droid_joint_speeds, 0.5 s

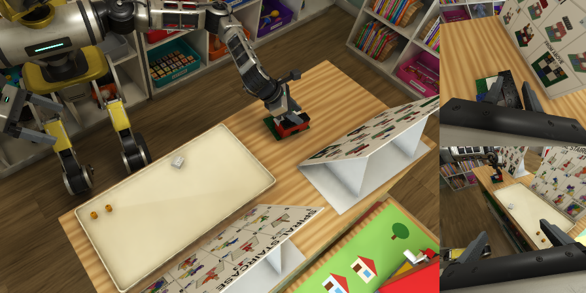R joints 56 33 -24 134 -98 88 -1, 362 -43 238, 31 76 -57, 95 -25 19, 110. L joints 68 75 -67 85 -140 77 75, 499 613 91, 34 64 -69, 88 -47 0, 41. Torso joints 266. Camera 973 78 902, -48 27 -83, 44 90 4

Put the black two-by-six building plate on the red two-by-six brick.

[0.00, 0.00, 0.00, 0.00, 0.00, 0.00, 0.00, 0.00, -0.11, 0.31, 0.01, 0.12, 0.37, -0.64, -0.63, 0.63, 0.000]
